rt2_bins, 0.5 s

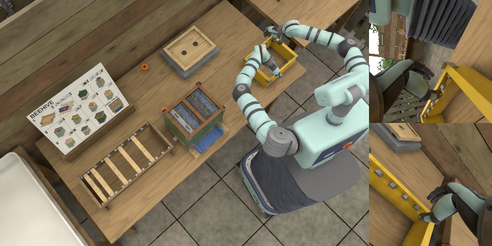R 674 -178 109, 0 0 -100, 96 26 0, 38, tips 13 14 105, 18 65 106, 4 65 105. L 467 -86 108, 11 -41 -90, 97 26 0, 38, tips 13 -14 104, 17 -64 105, 4 -64 105. Base. Camera -96 741 1740, 30 -14 -94, -45 -89 -1

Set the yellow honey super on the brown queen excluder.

0 128 128 96 128 128 128 135 128 128 128 128 128 128 128 128 128 128 128 95 128 128 128 135 128 128 128 128 128 128 128 128 128 128 128 128
